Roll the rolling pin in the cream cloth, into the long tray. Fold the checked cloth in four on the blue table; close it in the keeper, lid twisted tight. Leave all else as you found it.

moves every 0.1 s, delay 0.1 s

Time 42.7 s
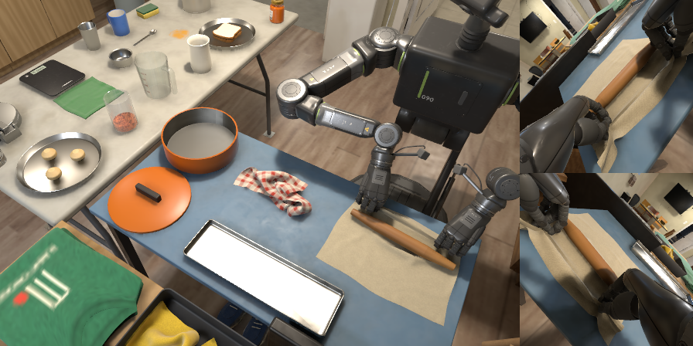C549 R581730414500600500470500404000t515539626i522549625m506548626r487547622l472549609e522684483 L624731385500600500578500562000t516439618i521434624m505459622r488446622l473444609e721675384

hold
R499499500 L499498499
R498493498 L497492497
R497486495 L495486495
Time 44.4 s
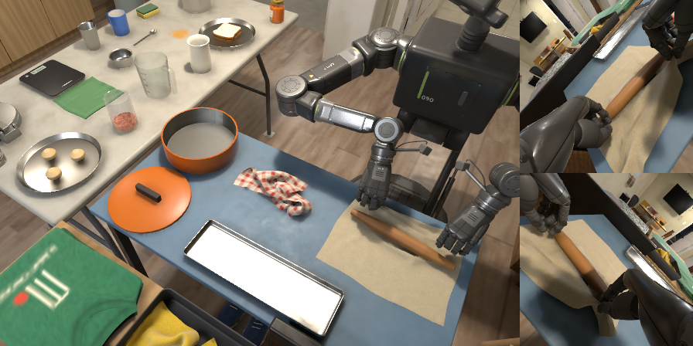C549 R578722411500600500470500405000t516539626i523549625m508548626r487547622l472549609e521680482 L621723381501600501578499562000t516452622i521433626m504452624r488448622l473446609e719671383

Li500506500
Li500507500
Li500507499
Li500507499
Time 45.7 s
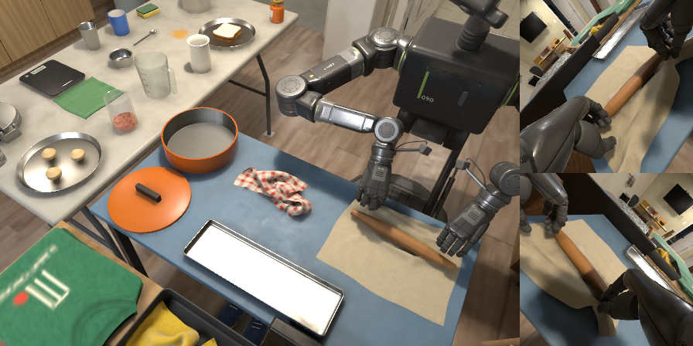C549 R578722411500600500470500405000t516539626i523549625m508548626r487547622l472549609e521680482 L622723383501600501578499562032t514476624i521429626m504428627r487428623l471429610e719672383

L502500505t501502500
L502500505
L502499506
L502499506
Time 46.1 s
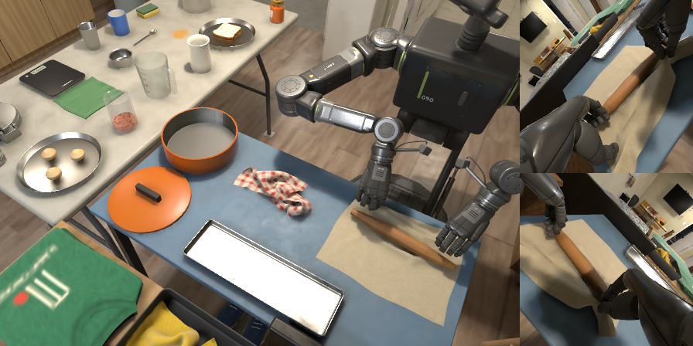C549 R578722411500600500470500405000t516539626i523549625m508548626r487547622l472549609e521680482 L623723384501600501578499562044t515483624i521424625m504424625r487424622l472421609e720672384

L503499505
L503500505
L502500505
L502500505499500500500
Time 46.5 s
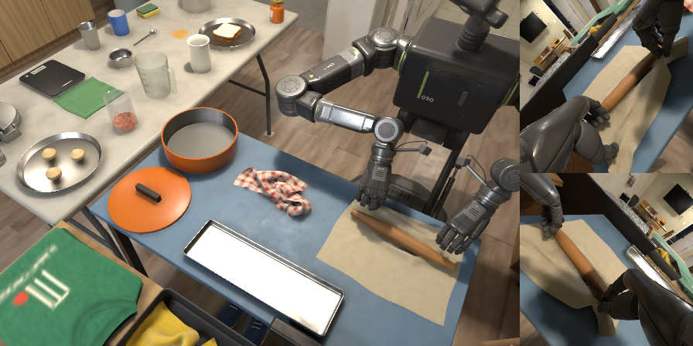C549 R578722411500600500470500405000t516539626i523549625m508548626r487547622l472549609e521680482 L624723386501600501578499562044t515483624i521424625m504424625r487423622l472421609e721672384

L502503504
L501507503
L500511501
L500512500
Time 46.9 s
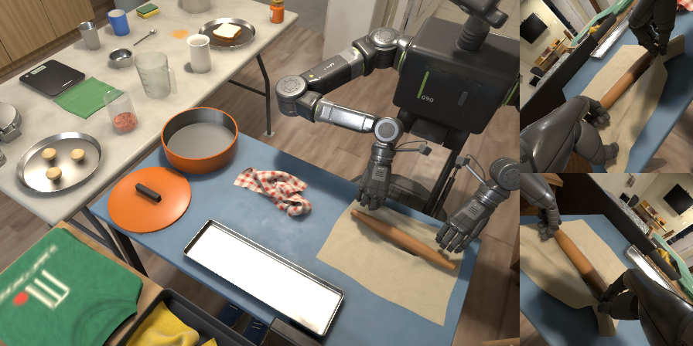C549 R578722411500600500470500405000t516539626i523549625m508548626r487547622l472549609e521680482 L625725388501600500578500562044t515483624i521424625m504424625r487423622l472421609e721673384

L500512501
L500511502
L500507501
hold
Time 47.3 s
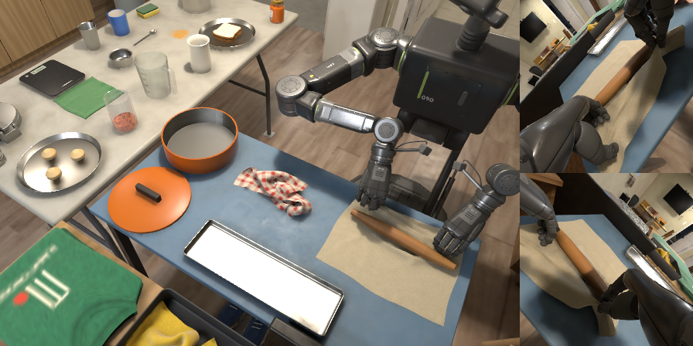C549 R578722411500600500470500405000t516539626i523549625m508548626r487547622l472549609e521680482 L625730387501600500578499562044t515483624i521424625m504424625r487423622l472421609e721676385

hold
L500502501
hold
Lt500500501
Lm500499501
Li501498501
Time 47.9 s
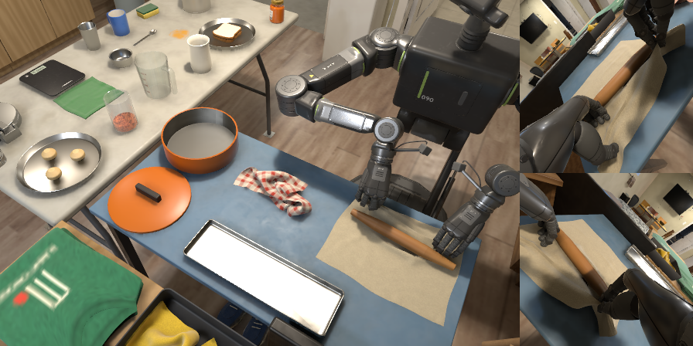C549 R578722411500600500470500405000t516539626i523549625m508548626r487547622l472549609e521680482 L624730387500600500578500562043t515483624i521425625m504424625r487423622l472421609e721676385

Lt501499500m500498501
L501503501
L501504501500500501500t501496500i500503500m500502500r500503500l500502500
Lt500494500i500506500m500505500r500505500l500504500
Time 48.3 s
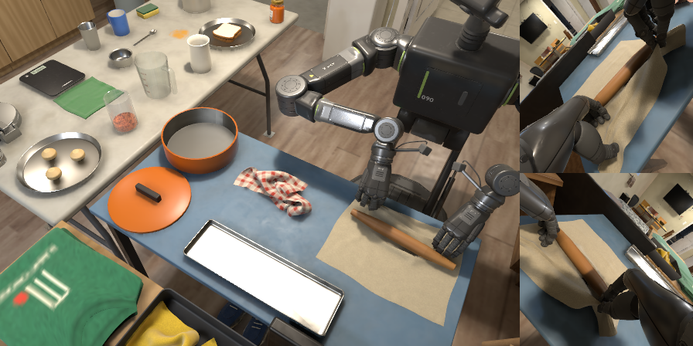C549 R578722411500600500470500405000t516539626i523549625m508548626r487547622l472549609e521680482 L624730387500600499578500562044t515483625i521424626m504424625r487424622l472421609e721676385

Lm500505500r500505500l500504500
Li500506500m500505500r500506500l500504500
Lt501493500i500506500m500505500r500506500l500505500
Li500506500m500506500r500506500l500505500
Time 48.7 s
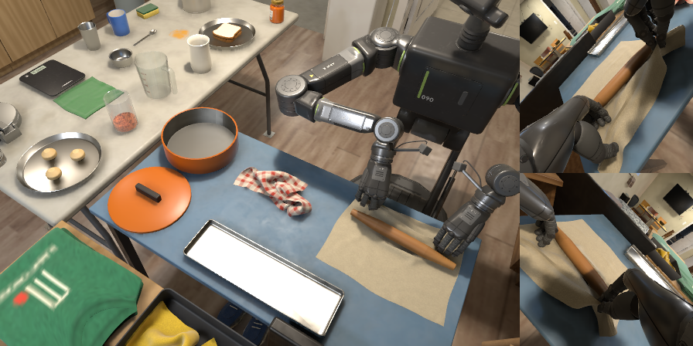C549 R578722411500600500470500405000t516539626i523549625m508548626r487547622l472549609e521680482 L624730387500600500578500562037t514482625i521430626m504430626r487431622l472426609e721676385

Lt501493500i500507500m500506500r500506500l500505500
Lt501491499i500507499m500506499r500506500l500505500
Lt501491499i500507499m500506499r500506500l500506500
Lt501491499i500507500m500505500r500506500l501506500
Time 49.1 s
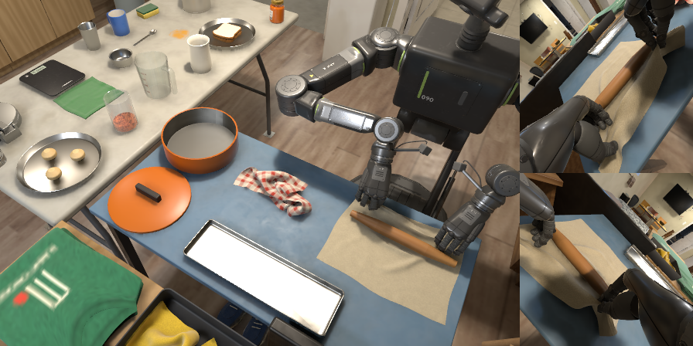C549 R578722411500600500470500405000t516539626i523549625m508548626r487547622l472549609e521680482 L625730387500600500578500562026t514479625i521438625m504438625r487438622l472433609e721676385

Lm500504500r500506500l501506500
Lt501492499i500505500m500504500r500506500l500506500
L501504501t500493500i500506500m500505500r500506500l500506500
Lt500494500i500506499m500504500r500506499l500506500
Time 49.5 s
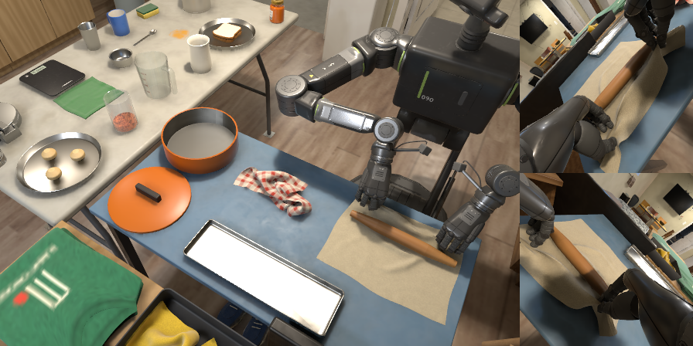C549 R578722411500600500470500405000t516539626i523549625m508548626r487547622l472549609e521680482 L624730387499600500578501562013t515472624i521444626m504443625r487446622l472441610e721676385

Lt500494500i500507499m500505500r500506499l500506500
Lt500493500i500506499m500505500l500506500
Lt500493500m500505500r500502500l500505500
Lt500492499m500505500
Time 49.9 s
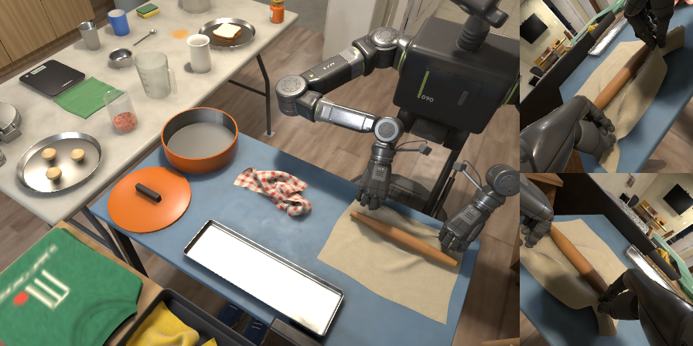C549 R578722411500600500470500405000t516539626i523549625m508548626r487547622l472549609e521680482 L625730388499600500578501562001t515467625i522452625m504450625r487453621l472449610e721676385

Lt500491499
Lt500490499
hold
Lt501489499
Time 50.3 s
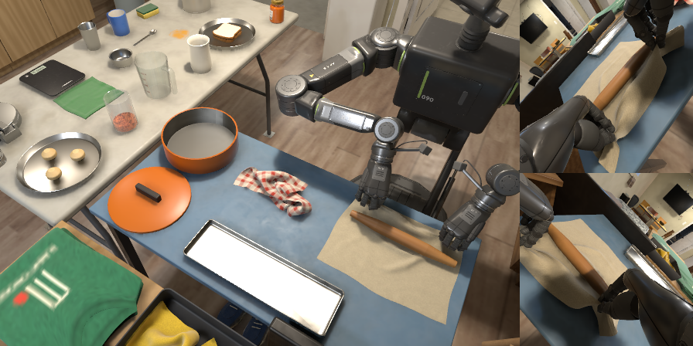C549 R578722411500600500470500405000t516539626i523549625m508548626r487547622l472549609e521680482 L625730388500600500578500562000t514464626i522452625m504453626r487453621l472451610e721676385

Lt501488497i499501500m500501499
Lt502479492i498507497m500504497
Lt503467487i498515494m501507496
Lt504465485i498515493m501508496
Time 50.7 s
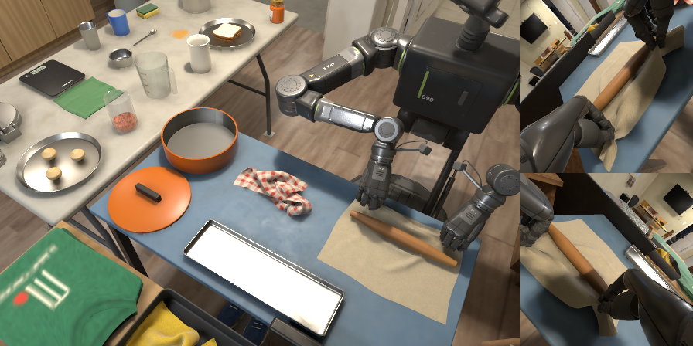C549 R578722411500600500470500405000t516539626i523549625m508548626r487547622l472549609e521680482 L625730388499600500578501562000t514459625i520454624m503453625r487453621l472451610e721676385

hold
hold
hold
hold
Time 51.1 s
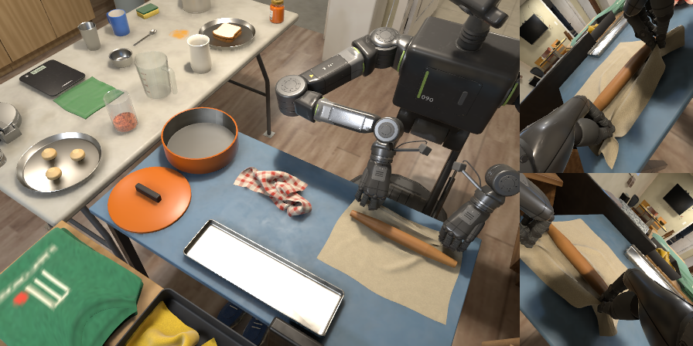C549 R578722411500600500470500405000t516539626i523549625m508548626r487547622l472549609e521680482 L624730387499600499578501562000t513455625i522453625m502453625r487453621l472451610e721676385

hold
L501498501
L501492500501500499500t505472487i497514493
L499486497t505474488
L496483494t505475489i497513494
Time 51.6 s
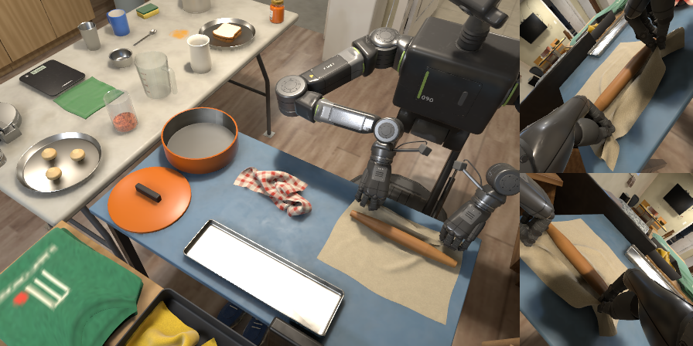C549 R578722411500600500470500405000t516539626i523549625m508548626r487547622l472549609e521680482 L624729387500600500578500562000t512453624i522453625m503454625r487453621l472451610e721675385

L494481492t506477490m502506497
L494483492t505478490e494489496
L496488495i496512494e496491497
Lt501506501i497496501m501496500r500496500l500496500e498497499
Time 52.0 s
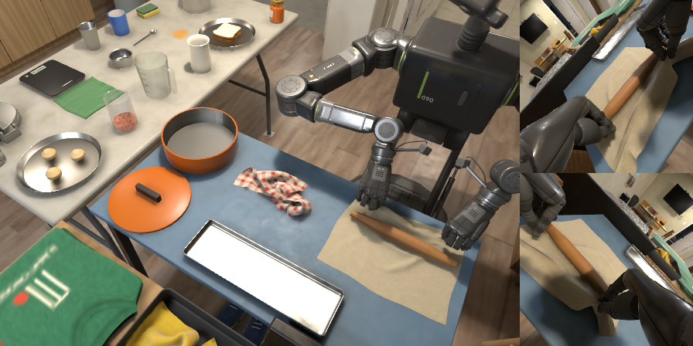C549 R578722411500600500470500405000t516539626i523549625m508548626r487547622l472549609e521680482 L622722384500600500578500562000t514451624i524453625m503453626r487453621l472451610e720672383

hold
hold
Lt503501500i500502499m501501499
Lt502502500i500501500m500500499
Lt501504500i501500500m500499500
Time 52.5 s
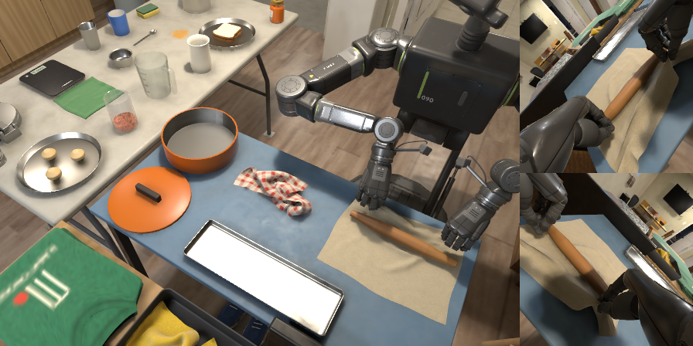C549 R578722411500600500470500405000t516539626i523549625m508548626r487547622l472549609e521680482 L622722384500600500578500562000t513451623i521450625m504450625r487449621l472447610e720671383

Lm499499500
Lt500505501i501498501m499499501
Lt500503500i501497501
hold
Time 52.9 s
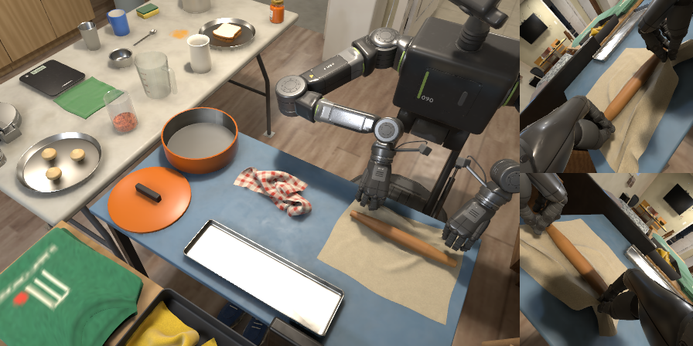C549 R578722411500600500470500405000t516539626i523549625m508548626r487547622l472549609e521680482 L622722384500600500578500562000t513453622i522452625m503450625r487449621l472447610e720671383

Lt500503500i501497501m500498501
Lt500502500
Lm499498501
Lt499502500i501497501
Lm499498501
hold
Lt499502500
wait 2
L500500503500496500500t499502501i501499500m500499500r500499500
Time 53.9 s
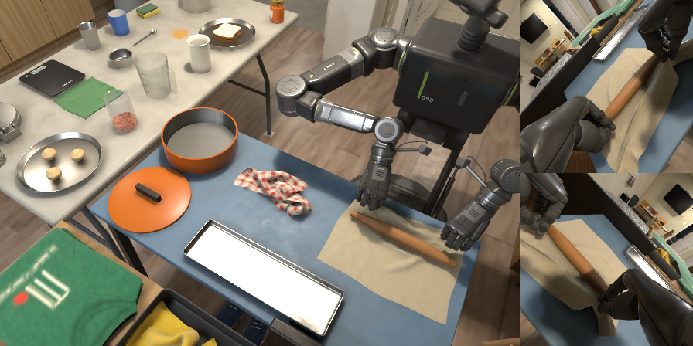C549 R578722411500600500470500405000t516539626i523549625m508548626r487547622l472549609e521680482 L622722384500600500578500562000t512455621i524449626m502448626r487449621l472447610e720671383

L500500504500493500500t499511503i501492502m499492501r499491501l499492501
L500500505500491500500t499524503i502477503m500480501r499481501l499480501
L500500505500491500500t500528502i501474502m500476501r498475501l500477500
L500501506500491500500t501520500i498479499m501485499r501484499l501486499
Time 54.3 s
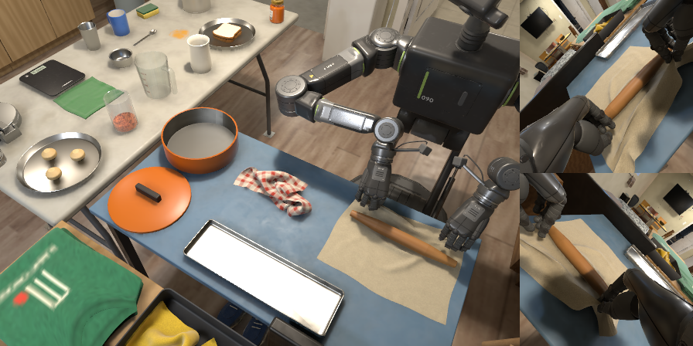C549 R578722411500600500470500405000t516539626i523549625m508548626r487547622l472549609e521680482 L622722385500600501573500568011t511466623i525441628m501439627r486439622l471438611e718672383

L500501505500491500500t502510500i498487498m502491499r502491499l502491499
L500500505499490500500t502503500i498495498m502496499l501495499
L500500505499491500500
L500500505500491499500i499501499r500499500
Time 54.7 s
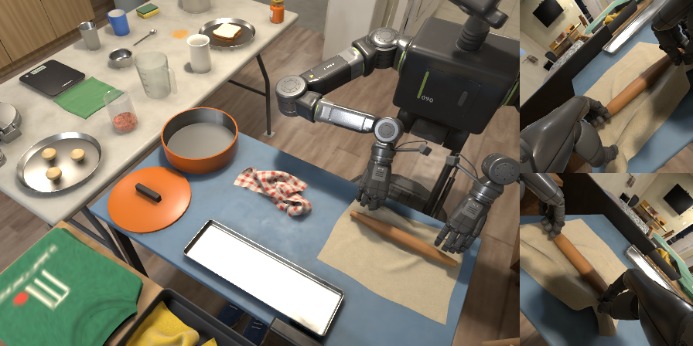C549 R578722411500600500470500405000t516539626i523549625m508548626r487547622l472549609e521680482 L622723386500600500563500577050t513486624i523420627m503422626r488422622l473420610e714674381

L500501505500491499500t501499500i499501499
L499500506500491500500m500500499
L500501506500491500500
L500500505500491500500t501499501i499500500
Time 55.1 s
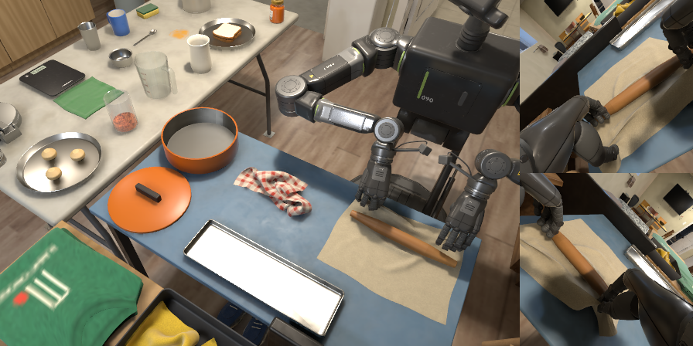C549 R578722411500600500470500405000t516539626i523549625m508548626r487547622l472549609e521680482 L622723388500600500553500585049t514485624i522421626m504421626r488421622l473419609e710675380

L500501505500491500500
L500505504
L500509502e497502500
L500511501m500501500
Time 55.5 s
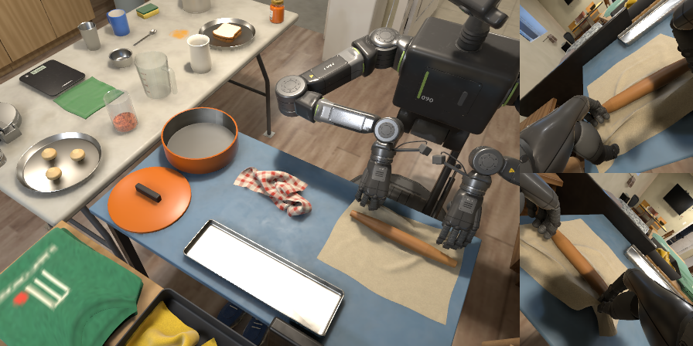C549 R578722411500600500470500405000t516539626i523549625m508548626r487547622l472549609e521680482 L622724390500600500543500590048t515485625i521421626m504421625r488421622l473419609e706678380

L500511501
L501512501
L500511500
L500506500
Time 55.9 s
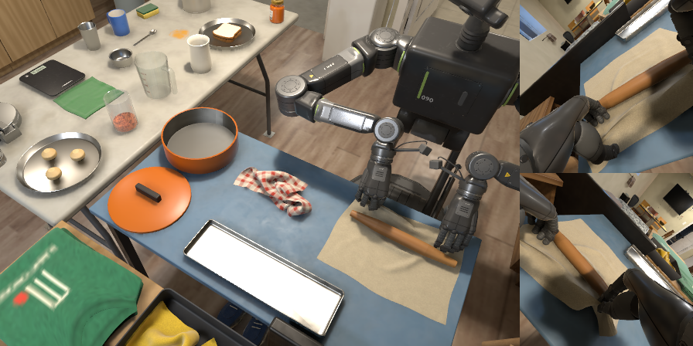C549 R578722411500600500470500405000t516539626i523549625m508548626r487547622l472549609e521680482 L622729390500600500543500590048t515484625i521421626m504422625r488421622l473419609e706679380

hold
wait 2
L501503501t501500500m501499501
L501504501t501497500i501503500m501502501r500503500l500503500
Lt501495500i500505500m500505500r500505500l500505500
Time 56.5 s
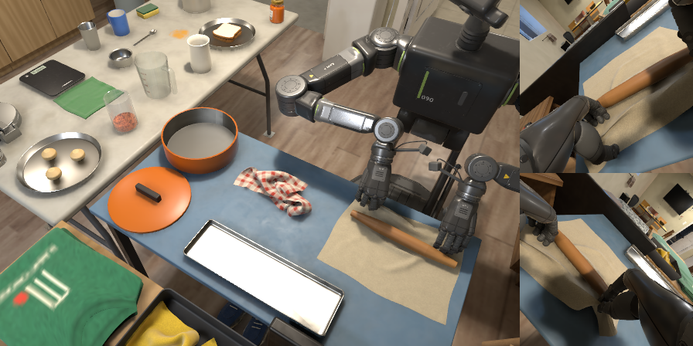C549 R578722411500600500470500405000t516539626i523549625m508548626r487547622l472549609e521680482 L622730389499600500543500590048t514485625i521422626m504422625r488421622l473419609e706680380

Li500505500m500505500r500505500l500505500
Lt501494500i500506500m500505500r500505500l500505500
Li500506500m500505500r500505500l500505500
Lt501494500i500506500m500505500r500505500l500505500
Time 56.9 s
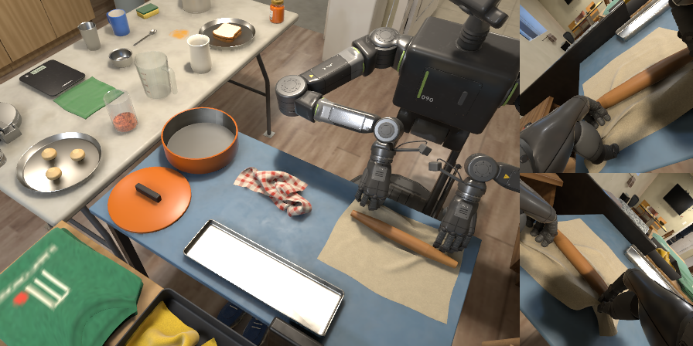C549 R578722411500600500470500405000t516539626i523549625m508548626r487547622l472549609e521680482 L622730389499600500543500590041t514484625i521427626m504428625r488428622l472426609e706680380

L501505502500499499500t501494500i500506500m500505500r500505500l500505500
Lt501493500i500507500m500505500r500505500l500505500
Lt501492499i500507499m500505500r500505500l500505500
L502505501t501491499i500508499m500505500r500505500l500505500
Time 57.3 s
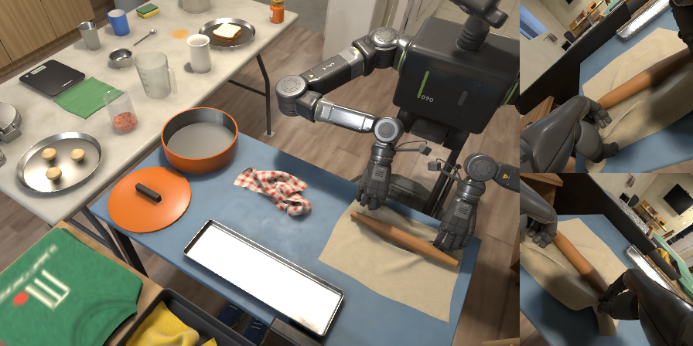C549 R578722411500600500470500405000t516539626i523549625m508548626r487547622l472549609e521680482 L622730389500600500543500590032t514481625i521433626m504435625r488434622l472433609e705680380

Li500507500m500505500r500505500l500505500
Li500505500m500505500r500505500l500505500
Lt501494500i500505500m500505500r500505500l500505500
Lt500495500i500506500m500505500r500505500l500505500
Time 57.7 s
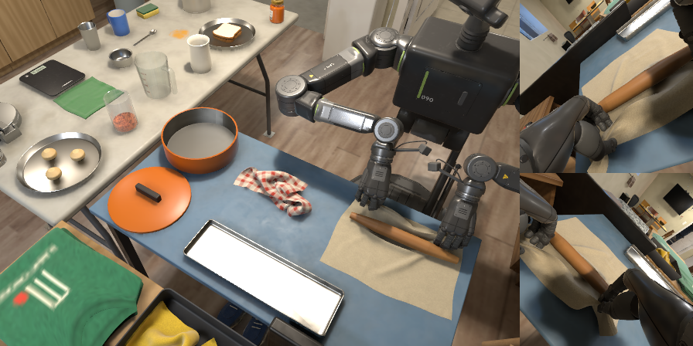C549 R578722411500600500470500405000t516539626i523549625m508548626r487547622l472549609e521680482 L622730389499600500543500590019t515474624i521440626m504441625r488441622l472439609e705680380

Lt500494500i500506500m500505500r500505500l500505500
Lt500493500i500507500m500505500r500505500l500506500
Lt500494500i500503499m500505500r500505500l501506500
Lt500494500i500501499m500505500r500505500l501506500
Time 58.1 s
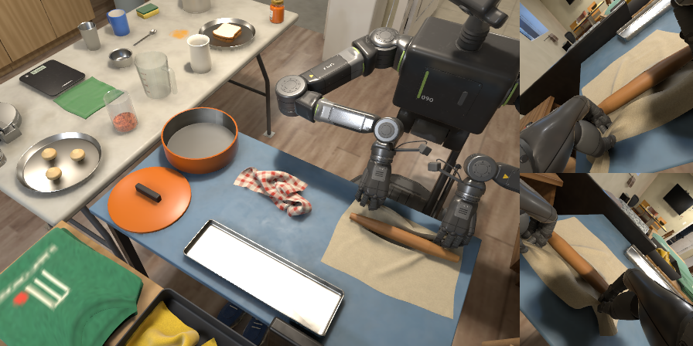C549 R578722411500600500470500405000t516539626i523549625m508548626r487547622l472549609e521680482 L622730389499600499542501591006t515468625i521445627m504447625r488447622l472446609e705680380

Lt500494500m500505500r500505500
Lt500494500
Lt500494500
Lt500492500
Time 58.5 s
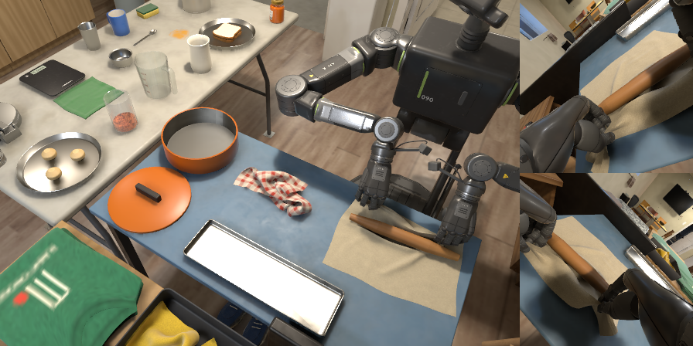C549 R578722411500600500470500405000t516539626i523549625m508548626r487547622l472549609e521680482 L622730390500600500543500590000t515463625i521446626m504452626r488452622l473451609e705680380

Lt500491499
Lt500490498
Lt501484494i499507498m500505498
Lt503473488i499513495m501508496
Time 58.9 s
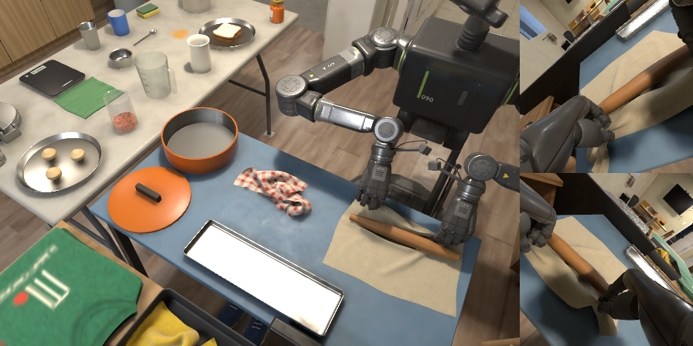C549 R578722411500600500470500405000t516539626i523549625m508548626r487547622l472549609e521680482 L622730390500600500543500590000t515462626i521446626m504451626r488453622l473451609e705680380

Lt504464482i499517493m501511494
hold
Li496514493
Li492511494m497510494
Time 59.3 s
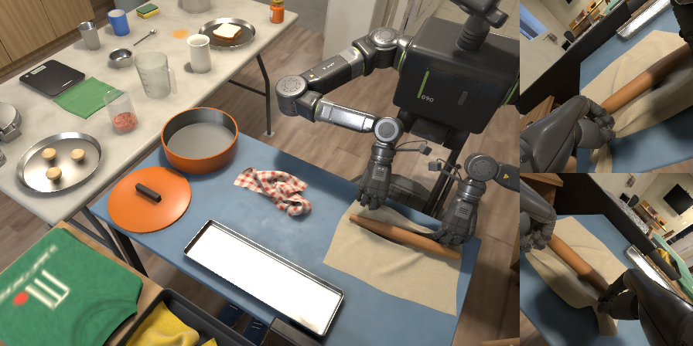C549 R578722411500600500470500405000t516539626i523549625m508548626r487547622l472549609e521680482 L622730389500600500543500590000t517461626i528450625m508452626r488453622l473451609e706680380

hold
Li496514493
Lt503465483i498516493
hold
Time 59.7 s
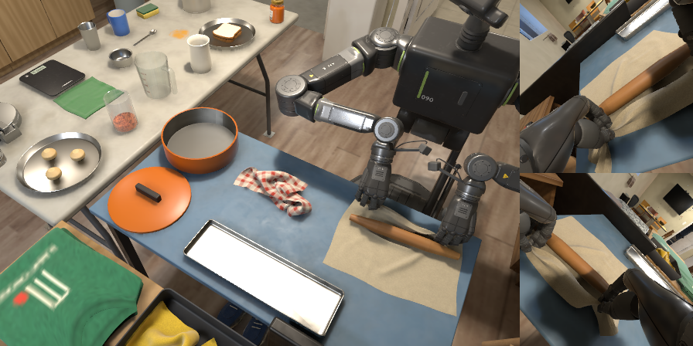C549 R578722411500600500470500405000t516539626i523549625m508548626r487547622l472549609e521680482 L622730389500600500543500590000t516460625i522447625m507451626r488453622l473451609e705680380

hold
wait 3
L501499501
L501491500
L499479498
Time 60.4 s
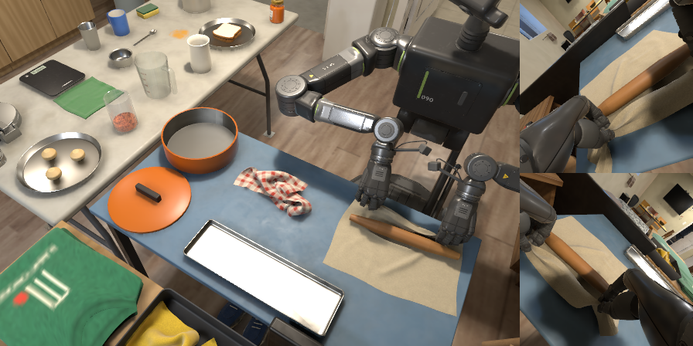C549 R578722411500600500470500405000t516539626i523549625m508548626r487547622l472549609e521680482 L622730389500600500543499590000t516460625i518447625m506451626r488453622l473451609e705680380

L498471497
L499478498
hold
hold
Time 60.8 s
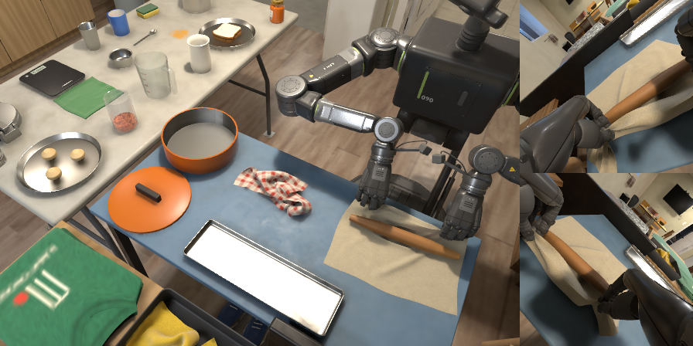C549 R578722411500600500470500405000t516539626i523549625m508548626r487547622l472549609e521680482 L621722388500600500543500590000t516460625i518447625m506451626r488453622l473451609e705676379

hold
L500499501
hold
hold
hold
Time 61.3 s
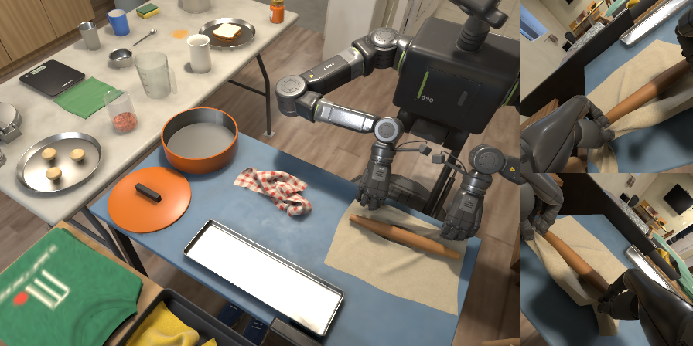C549 R578722411500600500470500405000t516539626i523549625m508548626r487547622l472549609e521680482 L621722388500600500543500590000t516460625i518447625m506451626r488453622l473451609e705676379

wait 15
R500498500 L499498500
R496494491 L496495493e500494499
R491490482 L493491485e499491498
R488490475 L490491478
R487494473 L489494476
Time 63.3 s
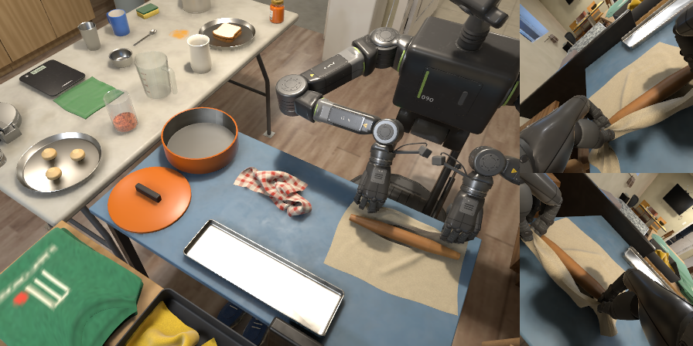C549 R576720406500600500470500405000t516539626i523549625m508548626r487547622l472549609e522678481 L619720384500600500543500590000t516460625i518447625m506451626r488453622l473451609e704674379

R486499472 L487499475
R486504473 L487504474
R487510474 L487510475
R487513475e506503492 L488513475
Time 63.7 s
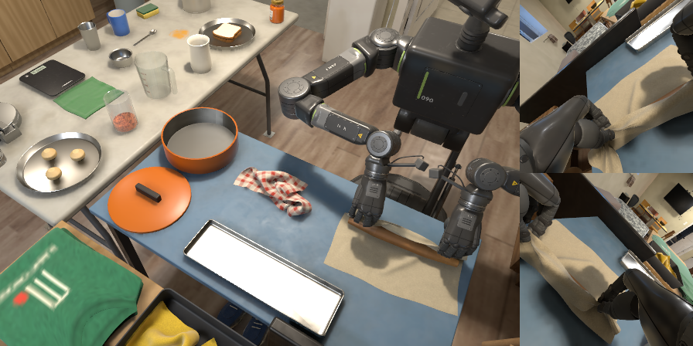C549 R570720394500600501470501405000t516539626i523549625m508548626r487547622l472549609e524678477 L614720373500600500543499590000t516460625i518447625m506451626r488453622l473451609e703674378

R489516478 L489516478
R490516480i496482491 L491518481t503466483
R494511488t501526489i497490495m497496496r500505501l499505501 L495513489t502477489i502510495m498504496r499495500l498495501
Rt499503497i499507500m497508499r499514501l499513502 Lt500498497i502496499m499491500r500489500l498485501
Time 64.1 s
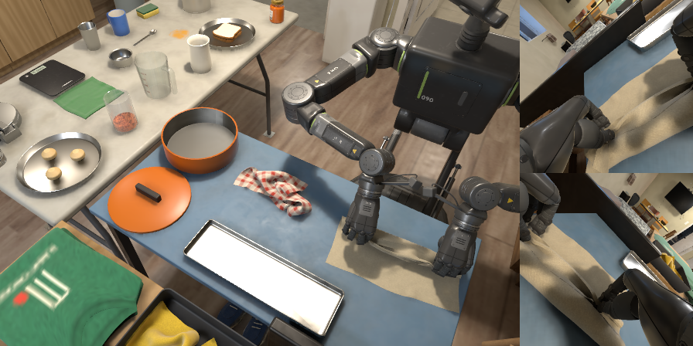C549 R566727385500600501470501404000t516540626i523550626m508549626r487548622l472549609e526680474 L610727364501600501543499590000t516460625i518446625m506451626r488453622l473451609e700676378

Rt499486498i499512499m498518499r500518501l500520501 L500499501t499514499i502486500m499483500r499480500l500480500
Rt500482499i500519500m499516500r501512499l501515500 Lt499518500i502485500m500485499r501486500l501487499
Rt500481500i500515500m499513500r501509499l501506499 Lt499519501m499487500r500490500l501493499
Rt500489499i500507500m499505500r501506499l501504499 Lt500512500i501496500m500494500r500495500l501496499
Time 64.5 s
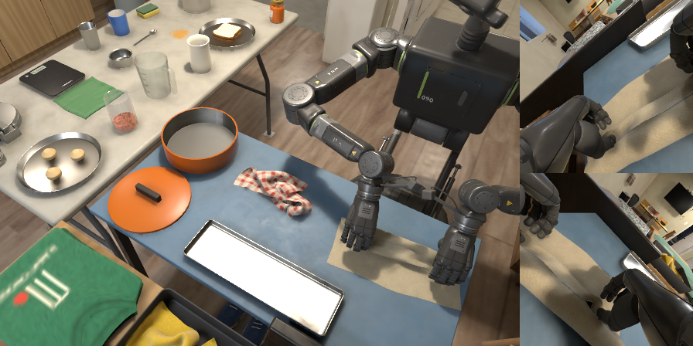C549 R566727385500600500470500404024t515527624i521567625m505566625r487565622l472568610e527681473 L610727364500600500543500590024t515472624i521432625m504435625r488434622l472432610e700677378

Rt500498500r500504500 Lt500503500
R500497501t500502500i500499500 L500497501t500499500
R501486503 L502486503t500497500e501491499
R501475506499499500500t500498500i500504500m500504500r500504500l500505500 L503475505499501501500t500502500i500496500m500496500r500496500l500495500
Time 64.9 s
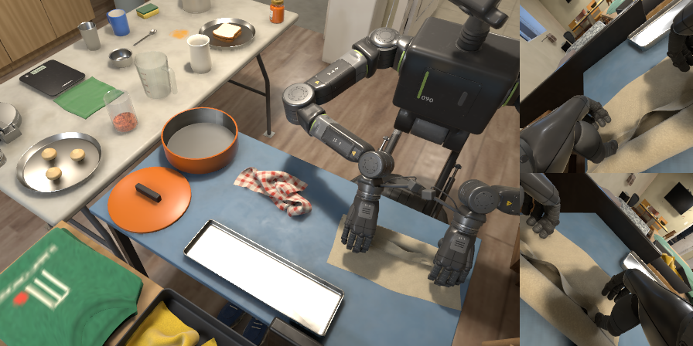C549 R566727385500600500470500405031t515523624i521570625m504569625r488570622l473571609e527681473 L610727364500600500543500590032t515478624i521430625m504431625r487430622l473429609e700677378

R502473510495495500500t500491500i500510500m500510500r500510500l500510500 L505473508497506503500t500508500i500491500m500490500r500490500l500491500
R503479513491491501500t500486500i500514500m500514500r500513500l501512500 L507479511494512506500t500513500i500486500m500486500r500487500l500486500
R503486515489489501500r500510500 L510485512492515508500r500490500
R504490517488489500500l500504500 L511491514491515509500
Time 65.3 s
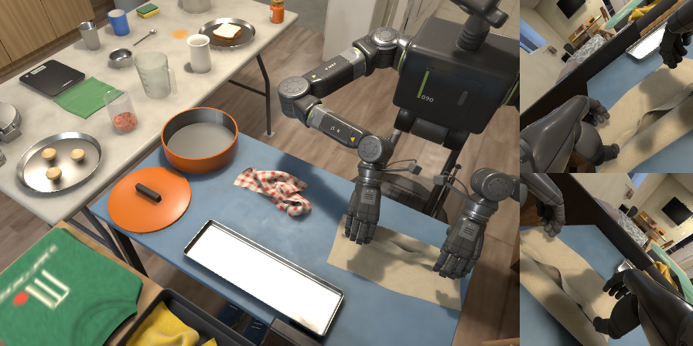C549 R567718388500600492478492403053t515513624i521581625m504581625r487581622l473583609e523678477 L612717367494600495552508585053t515487624i521419625m504419625r487419622l473416609e705673379

R504494518488488500500r500502500l499503500 L511495515491515509500
R504496519488488501500 L511496516491515509500
R504497519488488501500 L512496515492515508500
R504497519488488500500 L512497515492515508500
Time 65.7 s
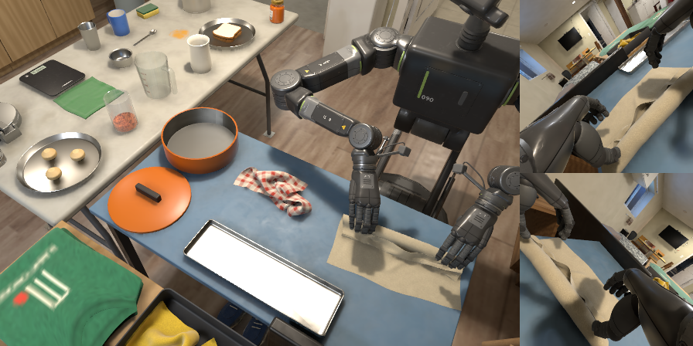C549 R568715395501597475494475403060t515509624i521584625m504584625r487584622l472587609e518680489 L616715372480597485566525570059t515490624i521416625m504416625r487416622l473413609e719674383

R504497519488488500500e491503533 L512497515492515509500
R504497518488488500500 L512497515491515509500
R504498519488488500500 L512497515491515509500
R503497517489489500500 L511497514492514508500
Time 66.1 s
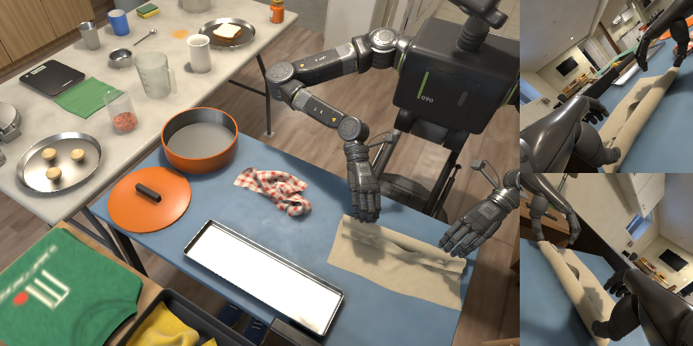C549 R570714401506591460511459409060t515509624i521584625m504584625r487584622l472587609e515682503 L620714378465591479576541551059t515490624i521415625m504416625r487416622l473413609e732674391

R502498512493493500500 L507498509495509505500
L503499504
hold
R500499500500500500500
